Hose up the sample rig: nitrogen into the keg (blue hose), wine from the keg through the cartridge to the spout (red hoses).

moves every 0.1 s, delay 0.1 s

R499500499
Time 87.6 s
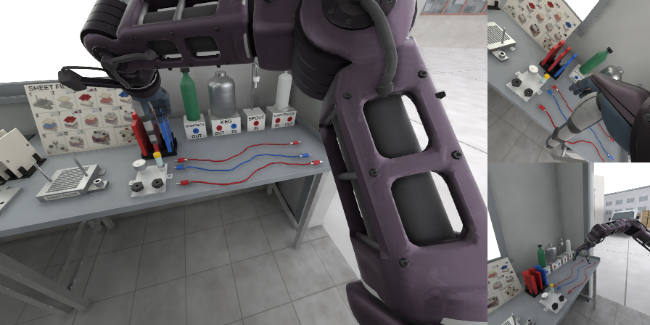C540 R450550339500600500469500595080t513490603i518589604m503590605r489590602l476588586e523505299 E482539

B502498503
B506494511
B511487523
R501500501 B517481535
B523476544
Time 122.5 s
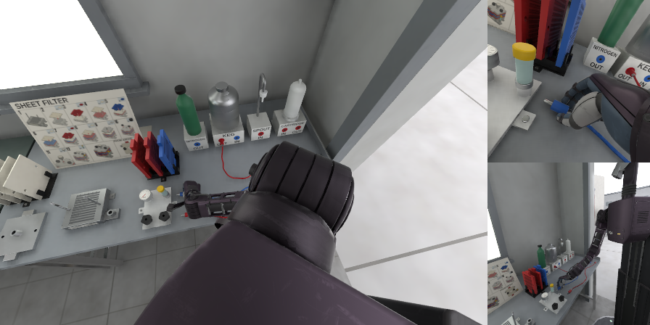C559 R438681320460591506491489599016t514524605i520553605m506552606r492534555l482532550e522622292 E439559

Ri500496500
Rt499505499i500499500m500497499
Rt500513496i499496498m500493497r500500499l500501499
Rt501521493i498492497m500490496r500500498l501500498
R499500500t501519493l501500498
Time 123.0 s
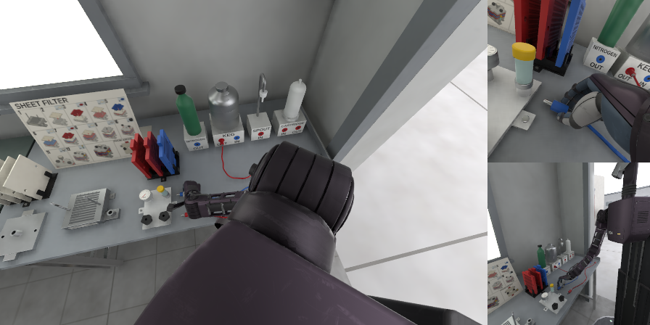C559 R439681320460591506491489599012t513526604i520551605m505551605r492534554l482533549e522622291 E439559

R500495501499501501500t501514496i499493498m499492497r500500498l501500498
R500488502498503502500r500500498l501500498e504498506
R501481503496506503500r500500498
R501476506494508504500m500493497r500500498l500500498
R503477509492511505500
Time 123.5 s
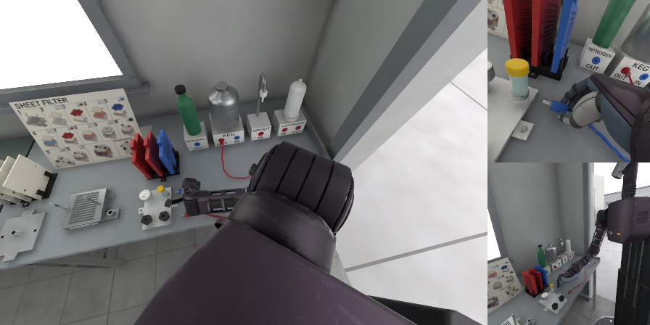C559 R439675321457590505498493600011t513527604i520551605m505549605r492534551l483533546e524621293 E439559

R504480511491513507500r500500498l500500498
R504485512490514507500
R504489513490515507500r500500498l500501499
R504491514490515507500
R505493514490515507500e501499502
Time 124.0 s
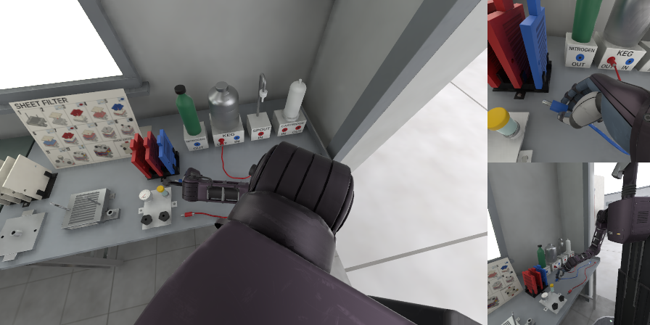C559 R441667328447585501522512597011t513527604i520551605m505549605r492534549l482533544e526621293 E439559

R505495513490514507500
R505496514490514507500r500501499l500501499
R505497514490515507500
R505498513490515507500
R505499513490514507500
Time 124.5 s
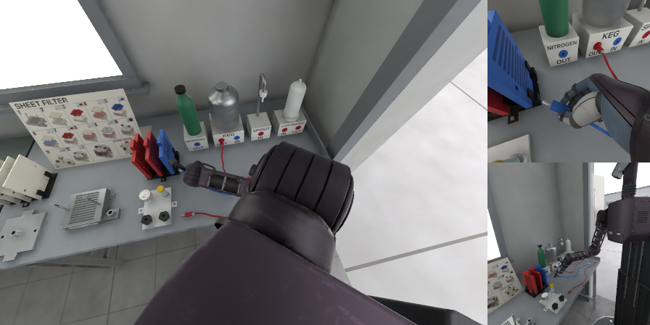C559 R443664335437577501543534584011t513527604i520551605m505549605r492535548l482535543e525621293 E439559

R505500513490514507500i499492497m500495498r499501499
R504500514490515507500
R504501514490515507500e496500502
R504501514490514507500
R505502515490514507500
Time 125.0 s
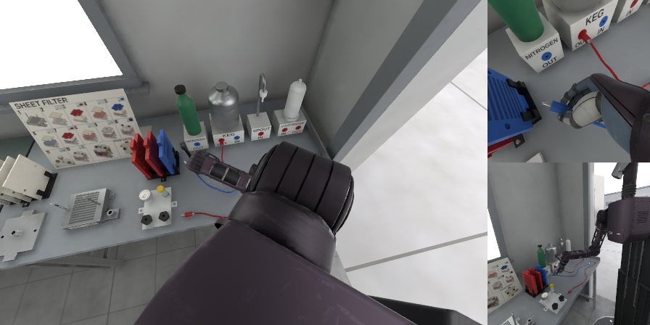C559 R446664343428569506557555562011t513527604i520551605m505550605r491536547l482535543e524622293 E439559

R504502515490515507500
R504504515490515507500
R504505516490515507500
R504506517490514507500
R503508517490514507500
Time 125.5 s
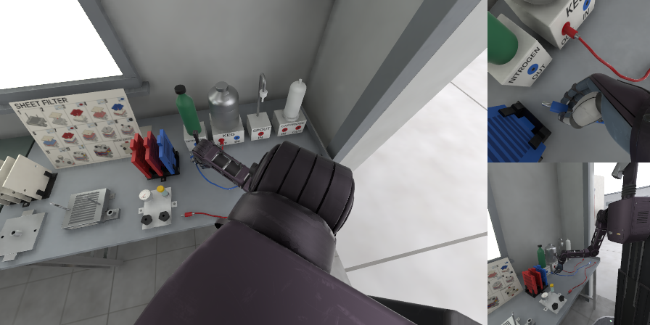C559 R448666352421560514561572534011t512527604i520551605m505550605r491536547l482535543e520622293 E439559

R502511517490514506500
R502511517491513506500
R501511515493511505500
R501509511495508503500t503514495
R501506507496505502500t503515495i498492497m500494497
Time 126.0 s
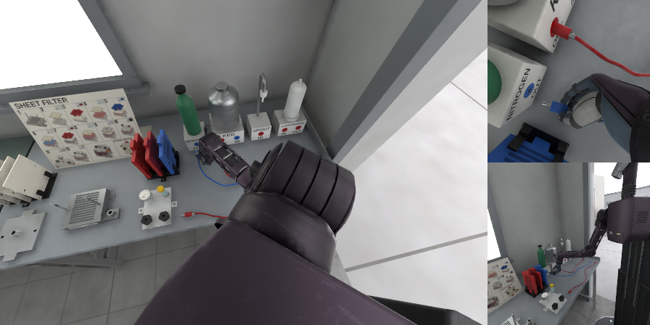C559 R449672361419555522557582508011t512527604i520551605m505550605r491536547l482535543e513621296 E439559

R501502504498503501500t503514495
Rm500494498
hold
hold
hold
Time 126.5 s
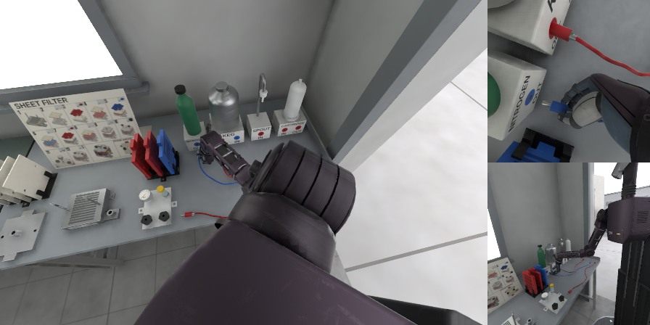C559 R449673363419554524556582504011t513527604i520551605m505550605r491536547l482535543e512620298 E439559

hold
R498499502499501500500
R497498505497503500500
R497498506496504499500
R497498506497503499500
R498498506498502499500
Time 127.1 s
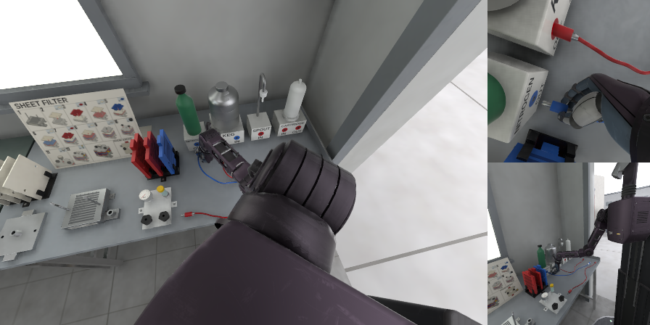C559 R449672365421556525557582498011t513527604i520551605m505550605r491536547l482535543e508618300 E439559

R499498505
R499499503
R499499502
hold
hold
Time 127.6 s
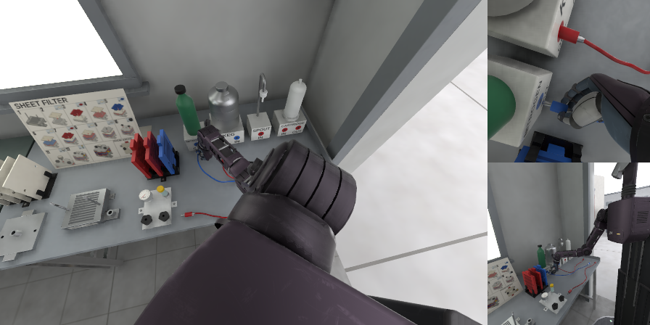C559 R448672367421556525557582496011t513527604i520551605m505550605r491536547l482535543e507617302 E439559

hold
R501500499
R501500500
R500500501
R499499502
R499499502
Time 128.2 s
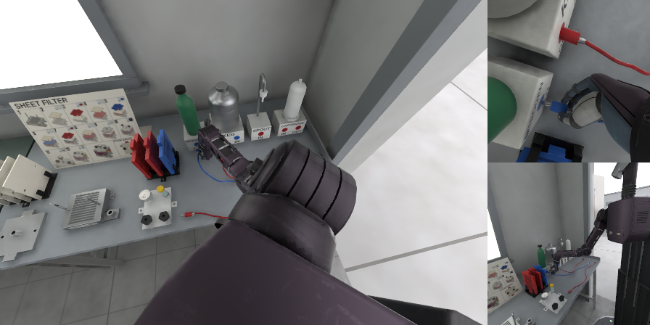C559 R448672368421556525557582496011t513527604i520551605m505550605r491536547l482535543e507617303 E439559

R499499503
R499499503
R499499503
hold
Rt503515495i498490496m500493496
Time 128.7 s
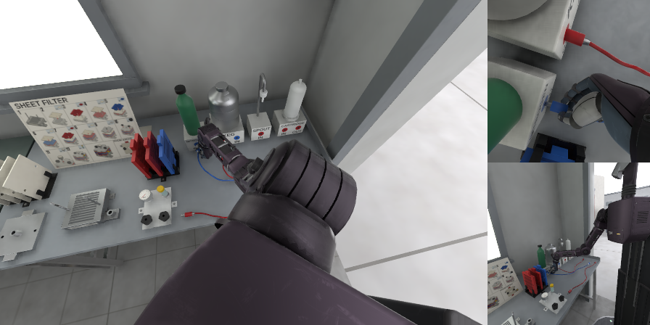C559 R448672370421556525557582496011t513527604i520551605m505550605r491536547l482535543e506616304 E439559

Rt504517494i498489496m500492496
Rt504519493i498488495m499491496
hold
R499500502
R499500503i498489496
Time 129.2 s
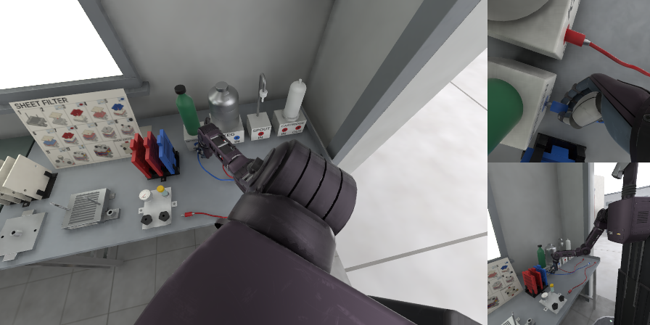C559 R448672370421556525557582496010t513527604i519551605m504549605r491536547l482535543e506616304 E439559

R498500504
R498500504500499501500
R498500504
R498499505499499500500
R498499504499499500500
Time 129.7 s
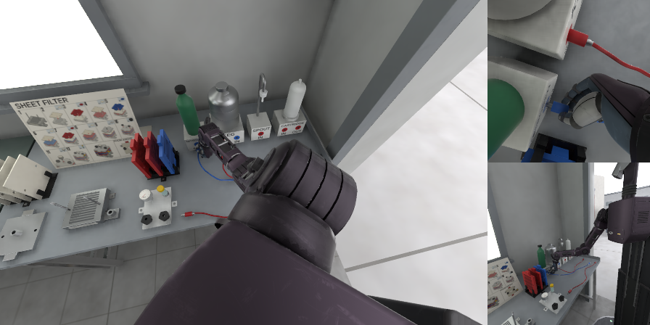C559 R447673371421556523557582496010t512527604i519551605m504550605r491536547l482535543e505615306 E439559

hold
hold
R499499501
hold
Rt506524490i499486494m500489494
R498499501t508537479i498479490m500482490
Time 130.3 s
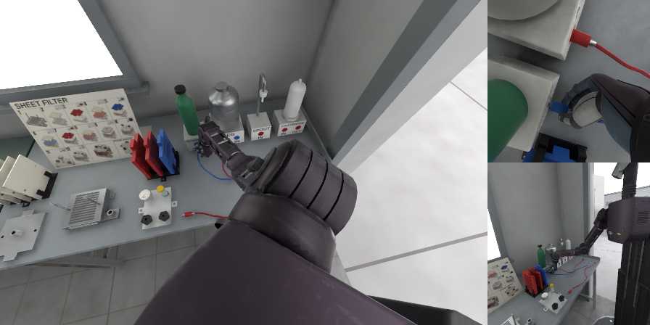C559 R447672371420556522557582496010t512527604i519551605m504550605r491536547l482535543e504615307 E439559

R498498501t509542472i497476487m499479487
R498498502t509542472i497475487m499478487
R498498504m499478487
R497498507i497474486
R496497510
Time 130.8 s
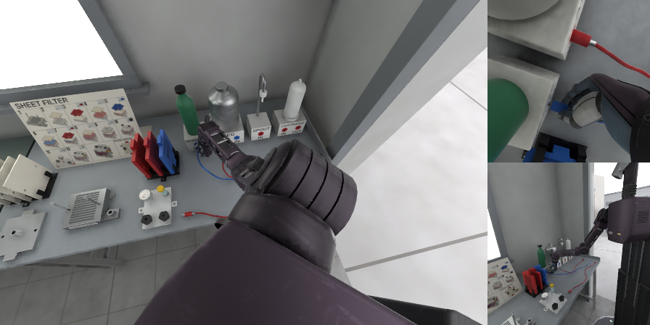C559 R447672372421557522557582496009t513529604i519551605m505549605r491536547l482535543e503614308 E439559

R495497512
R495496513t508542471i497477489m499477486
R494496515
R494496514
hold
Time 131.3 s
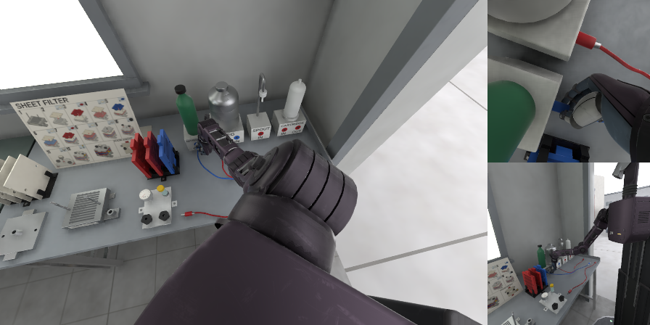C559 R446672374421557521558581495009t511530603i519552605m504550605r491536547l482535543e502613311 E439559

hold
hold
R496497508t508536478i498479490m500479488
R498498504t506531483i499482492m501482490
R499500501t505527486i498484493m500484491
R500500498t504525488i497486494m500485492
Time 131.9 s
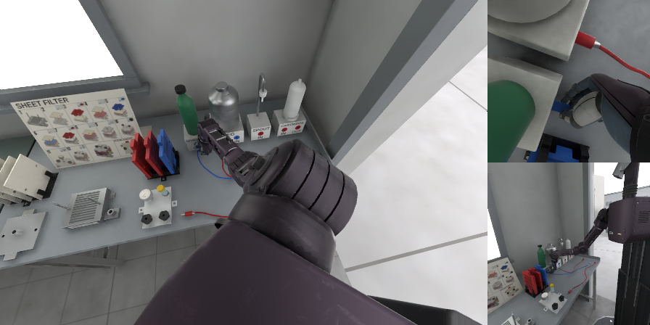C559 R447672374421557522557582495009t511530603i521551605m503551606r491536547l482535543e503613309 E439559

R500501496t505525489i497486495m503485493
R500501495t506524490i498487496m505487494
Rt505524491i498488496
R499500497t503523491
Ri497489496
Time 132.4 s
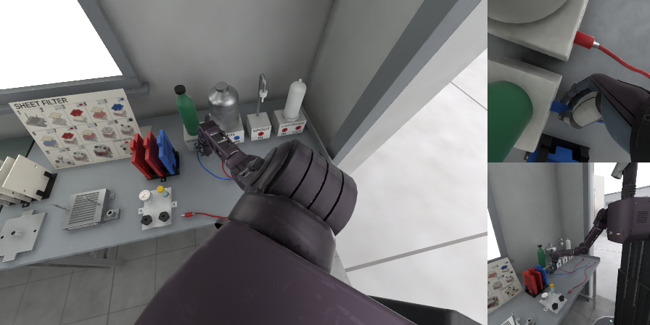C559 R447672372420556522557582496010t512528604i521551605m505550606r491536547l482535543e504614307 E439559

Rm499488494
Rt502517494i498492497m499491496
R499500498t501506499i500497499m500497499
R499500499t500499500i501501500m501501500
Rt500497500i500503500m501503500
R500499498t500496500i500505500m500505500
R504497496503500500500t500490499i500511499m500512499r500500503l500500502e511504497
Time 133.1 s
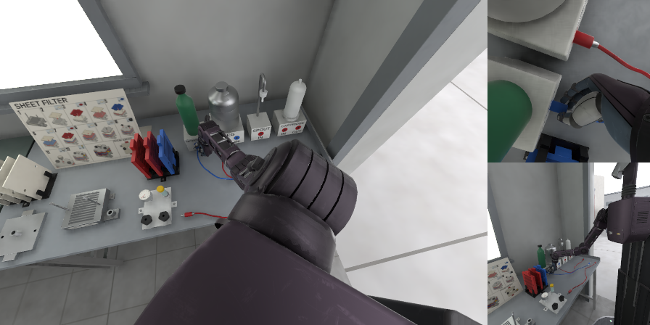C559 R447672372420556522557582496015t513525605i521553605m505552606r491536547l482535543e504614307 E439559

R509494494506500501500t500492500i499508500m500510500r500499503l500499503
R515491492510499500500t500495500i499504500m500505500r500498506l501498505
R519489490512497498500t500499500r500500503l500499503
R520489488514496495500r500500503l500500503
R519490489515495492500r500499502l500500501
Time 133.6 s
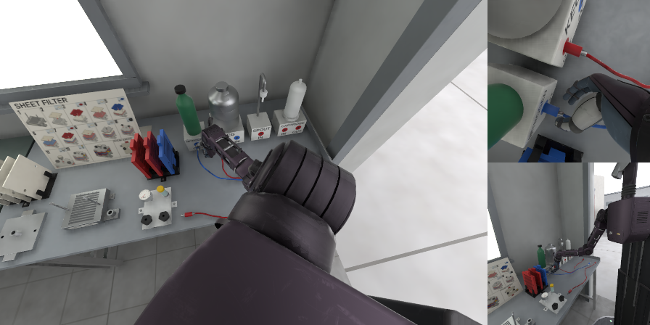C559 R453669369421554528558581508032t513517604i520562605m505561606r491534552l482533547e513618301 E439559

R518492490515494490500r500499503l501500501
R517493491514493489500l501500501
R515494491513493489500
R515495492513493488500l500500501
R514496492513493487500
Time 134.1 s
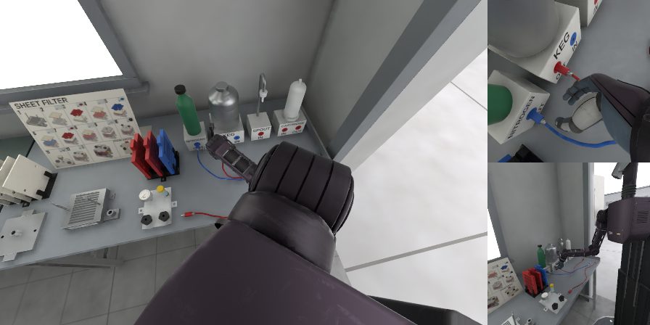C559 R462665365427559534568565534031t513517604i520561605m505561606r491534555l482533549e525621294 E439559

R514496492513493487500e516499494
R514495492513494487500e517498495
R514496493512494487500
R515496492511493486500
R517497491510492486500
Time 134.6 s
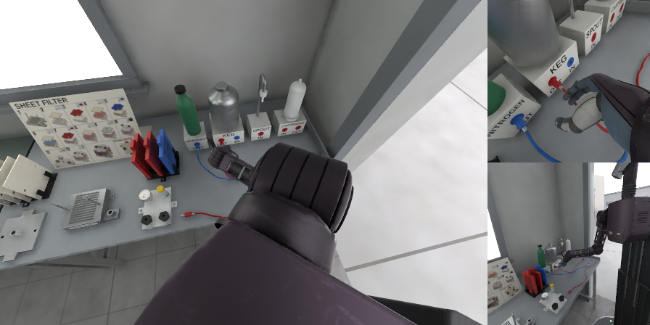C559 R471663361439568541575534556031t513517604i520561605m505561606r491534556l482533550e535620289 E439559

R519497491510492485500
R520497491509493485500
R521496491508493484500
R522497490506492484500e517496490
R525497489505492483500e517496485
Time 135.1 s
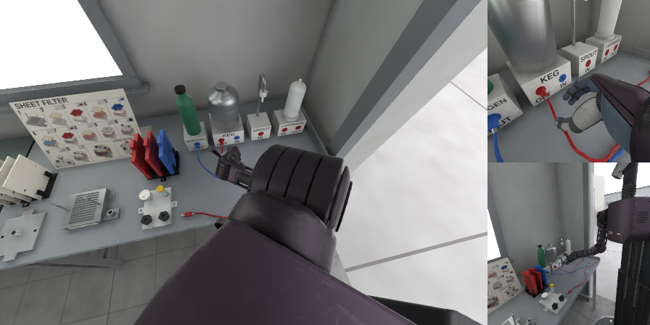C559 R481661357452575545572506569031t513517604i520561605m505561606r491534556l482533550e543619287 E439559

R526497489504493483500e515497481
R527498489503493483500e514498478
R528498489502493483500e516496481
R529498489501493482500e516494482
R530499489500493482500e517492483
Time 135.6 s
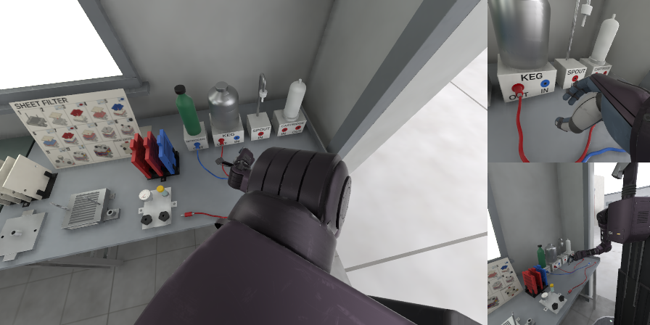C559 R496660352470585544560480578031t513517604i520561605m505561606r491534556l482533550e551617277 E439559

R531499488499494482500e516492482
R532499488499494482500e517490485
R532499488498494482500e518488488
R532499488497494482500e516489486
R532499488496494482500e518486489
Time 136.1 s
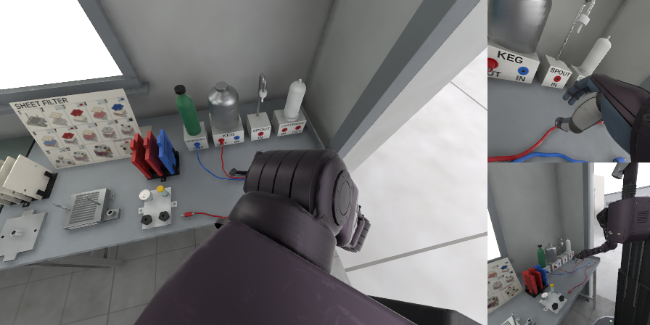C559 R514660345495591540540465585031t513517604i520561605m505561606r491534556l482533550e561612269 E439559

R533499488496493482500
R533499488495493483500
R533499488494493484500e518483490
R533498488493493484500e517481490
R532498488491492484500
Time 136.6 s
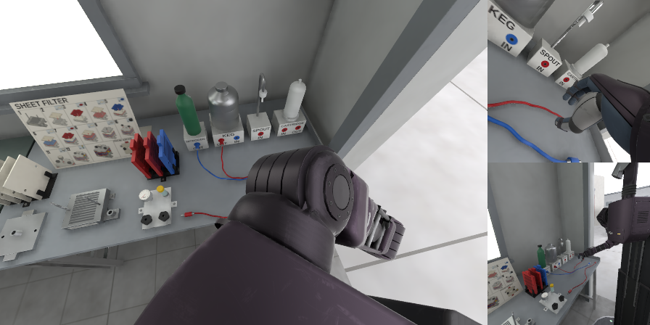C559 R533660339519593533518464592031t513517604i520561605m505561606r491534556l482533550e571603264 E439559

R532498489490492485500
R531499489489493487500e517478497
R526498490489494489500e513481497
R521498491490495491500e511484498
R516498494492496493500e507488499
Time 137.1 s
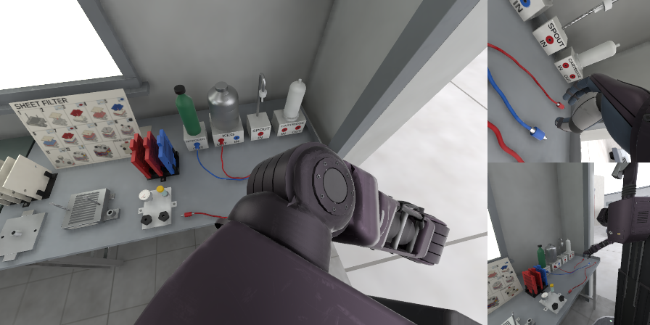C559 R550659333538590520497480598031t513517604i520561605m505561606r491534556l482533550e580591263 E439559

R511499496494497495500e504493497
R505499498
R500500499499500499500
hold
hold
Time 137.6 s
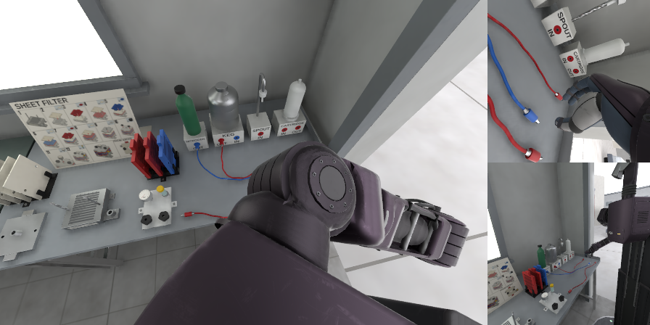C559 R556658331544589514492489599031t513517604i520561605m505561606r491534556l482533550e582587262 E439559

R499499499
hold
R499504500
R500512500500499500500e492512491
R500521499e488517488
R500528499
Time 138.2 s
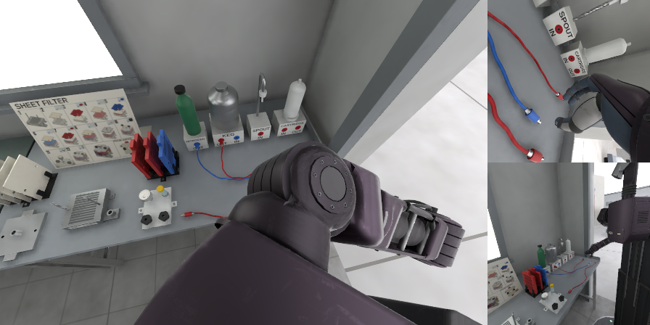C559 R556661331544589514491489599031t513517604i520561605m505561606r491534556l482533550e581589260 E439559

R501531499500499500500
R501531499
R500527500
R499523500
R499516499
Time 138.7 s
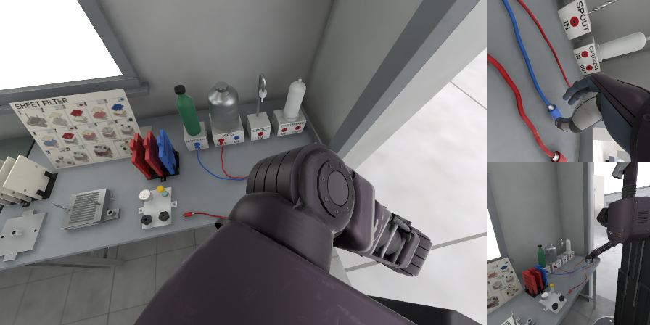C559 R557676331544589514490489599031t513517604i520561605m505561606r491534556l482533550e574599259 E439559

R499509499
R499504500
R499501500
hold
hold
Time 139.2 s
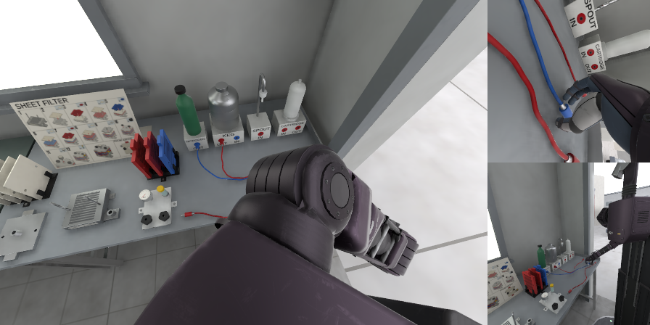C559 R557681331544589514490489599031t512517604i520561605m505561606r491534556l482533550e571601259 E439559

Rt501504500i500495500m500494499
hold
Rt501504500i500495500m500495500
Rt501504500i500495500m500496500
Rt501504500m500496500
Rt501504500i500495500m500495500
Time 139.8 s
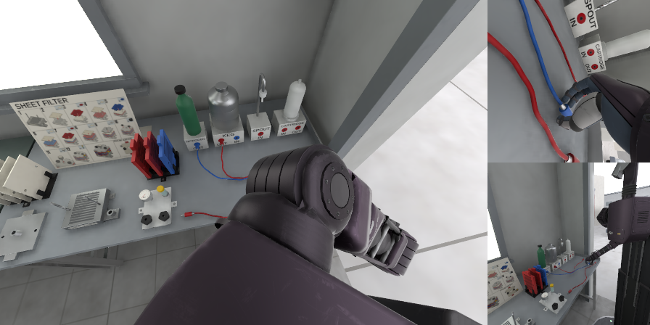C559 R557681331544589514490489599020t512522604i520555605m505554605r491534556l482533550e571601259 E439559

Rt500504500i500494500m500495500
Rt500501500i500494500m500497500
R499501499500500500500t500499500i500493499m500501499
Ri499492499
Ri499492499m500501500
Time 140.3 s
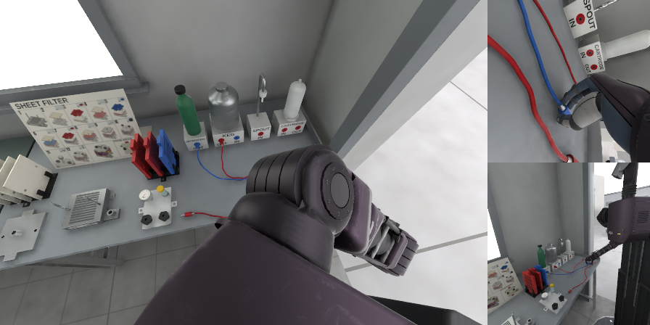C559 R557681331544589515490488599016t512522605i520550606m505551605r491534556l482533550e571601259 E439559

Rt501506499i499496499m500497500
Rt502515496i499494497m500493498r500500498l501500498
Rt502522493i498490496m499490496
R500498499500499499500t502521493i498489495r500500497
R498493499499497499500i498487495m499490495l500500498
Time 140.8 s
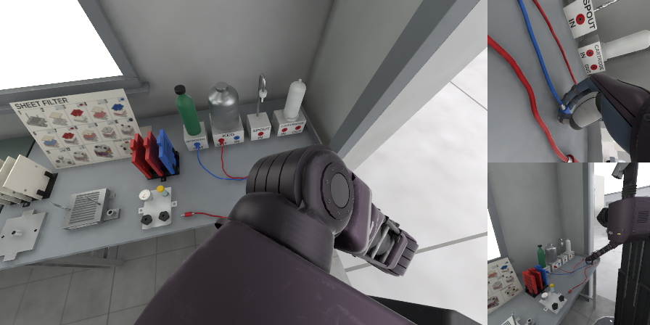C559 R557681331544589515490488599011t513526604i520549606m505550605r491534554l482533548e571601259 E439559

R495485502499495499500t501516495i498490496m500491496r500500498
R492478504500492499500t501513496i498492497m500493497r500500498l500500498e516483508
R487476506500488499500r500500498l501501498
R482478508499484499500r500500498
R478481510499482499500r500500498l500501498
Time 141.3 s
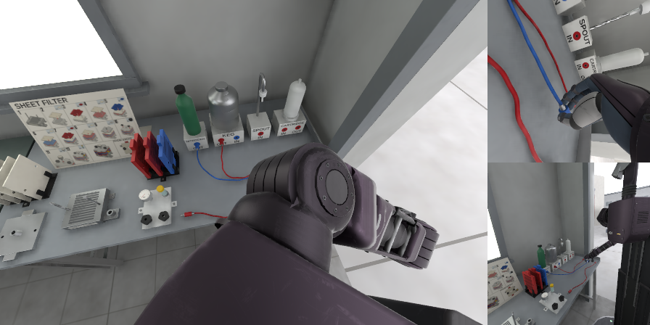C559 R553672333542588521475489596010t512525604i521548605m505550605r492533551l482534545e577595261 E439559

R477485511499481499500
R476489511499481499500r500501498
R476492511499482499500
R476494512499482499500
R476495512499481499500e502489529
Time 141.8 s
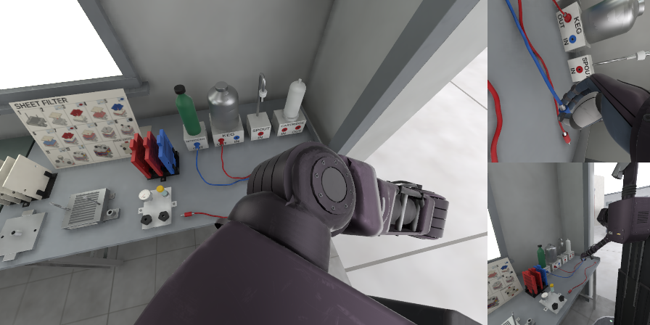C559 R541665339535588532444492583010t512525604i521548605m505550605r492534548l482534544e582588272 E439559

R476496512499481499500e500489530
R476497512500482499500r500501499l500501499e498490530
R475498512500482499500
R475498512499482499500
R476498513499482499500
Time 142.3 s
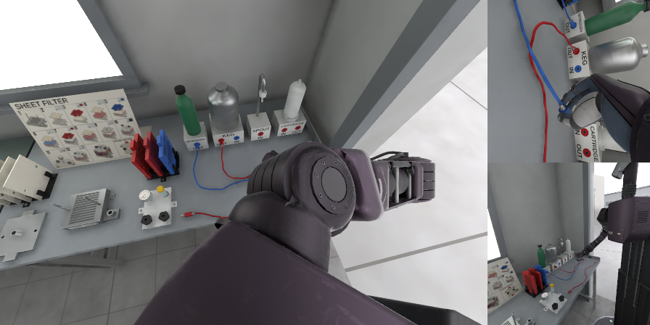C559 R527664347523588542418495556010t512525604i521548605m505550605r492535547l482535543e581582291 E439559

R476499513499482499500
R476500513499482499500
R475500513499482499500
R475502513499482499500
R475502514499481499500
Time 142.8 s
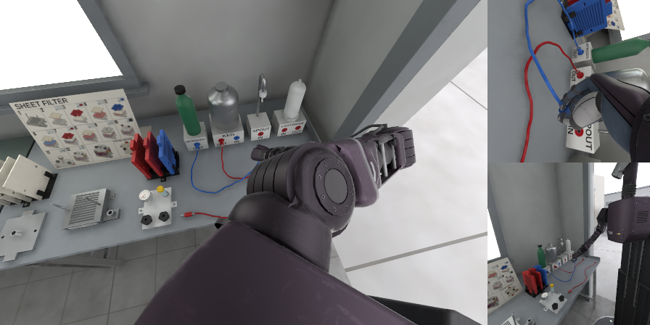C559 R516664353511588546405497530010t512525604i521548605m505550605r492535547l482535543e576579303 E439559

R476503514499481499500t501515495m500492496r500501499
R477504514499482499500t501514496m500493497
R477506515499482499500t501515495m500492496
R477507516499482499500t502517494i498491497m500491496
R478508516499483499500t502515495i498492497m500492496
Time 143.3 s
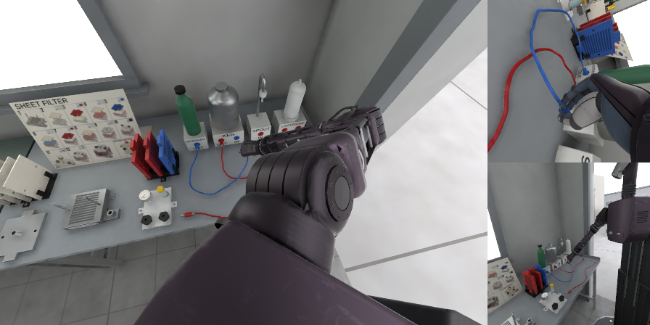C559 R503667361497589546400499496010t512525604i521548605m505550605r492536547l482535543e566578317 E439559

R481509515499485499500t502517494m499491496
R486508512500488499500t502519493i497491496
R490506508500491499500t502520493i497490496m499490495
R494503503500495500500t502516495i498491497m500491496
Rt501513496i498492497m500493497
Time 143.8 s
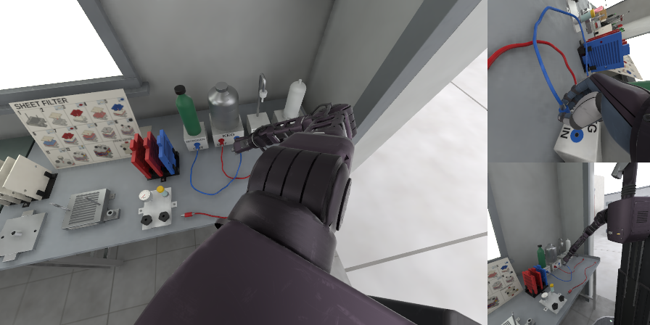C559 R496671367488589544403500474010t512526604i520548605m505550605r492536547l482535543e555583324 E439559

hold
Ri498493497
hold
R499500502
R498501507500499500500
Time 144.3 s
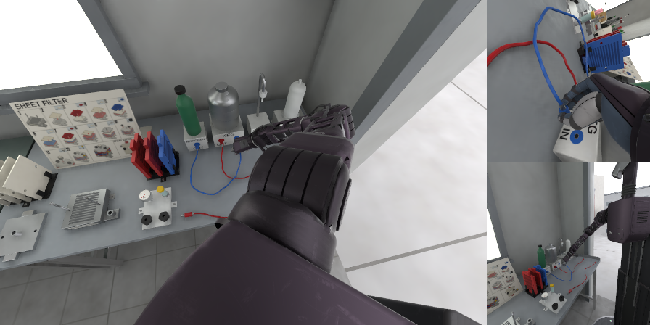C559 R495671368488589544404500473011t512525604i520548605m506550605r492536547l482535543e554583324 E439559

R497501511500498500500
R497501513500498500500
R497500512
R497499511500499499500
R497499509
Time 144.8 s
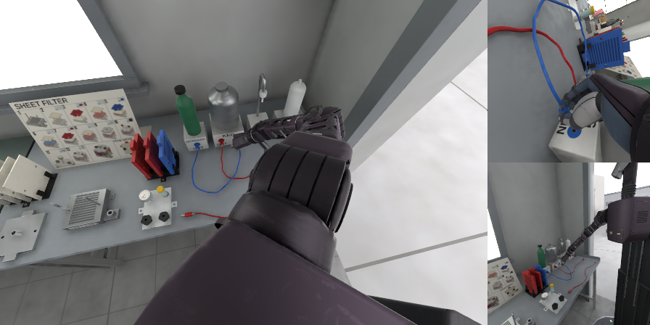C559 R494672374487589543404500470011t512525604i520548605m506550605r492536547l482535543e549586326 E439559

R498499506
R499500503
hold
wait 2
R499498499
hold
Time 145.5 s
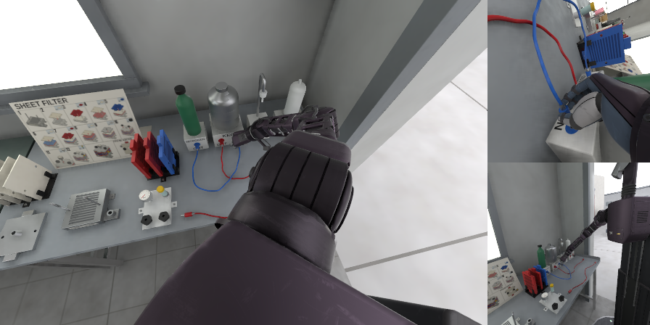C559 R494672376487589543405500470011t512525604i520548605m506550605r492536547l482535543e547587326 E439559

R499498501
R499499502
R498499502
R498500502
R499500503
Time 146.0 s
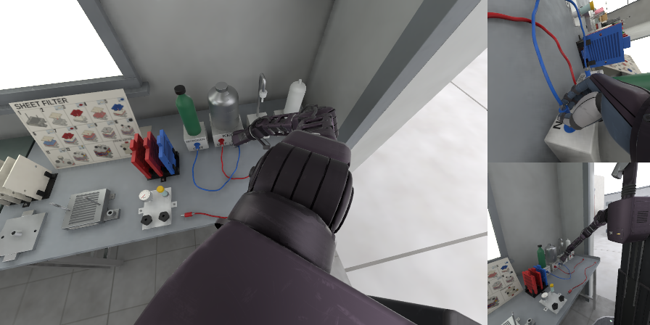C559 R493672377487589543405500470011t512525604i520548605m506550605r492536547l482535543e547587327 E439559

R499499503
hold
hold
Rm499492496
Ri499494498
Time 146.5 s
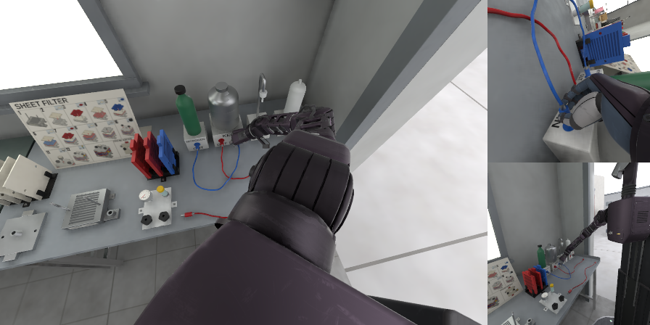C559 R493672379487589543405500470011t512526604i520548605m505550605r492536547l482535543e546587327 E439559

R499500500t502518494i498491497m499490495r500500501
R500500502t504531485i497485493m499484491l500499501
R500500503t507542473i495477488m499477486
R500500505t507542472m498477485
R499501507t507543472i494476488m496475485
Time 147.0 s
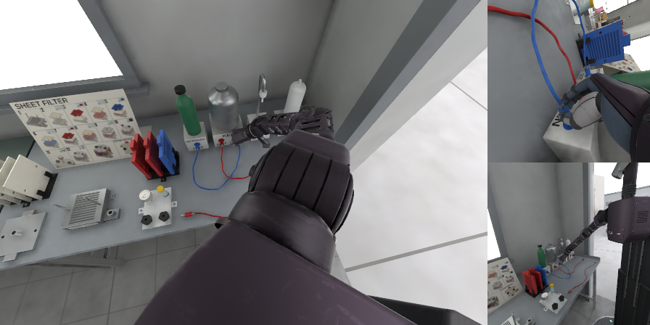C559 R493672380487589543405500470008t512528603i521548605m506550605r492536548l481535543e545588327 E439559

R499501509i494476487m498475484r500500499l500501499
R500500508t508541472
R500499509
R500500511
R500500513t507540473i493474486m498474483
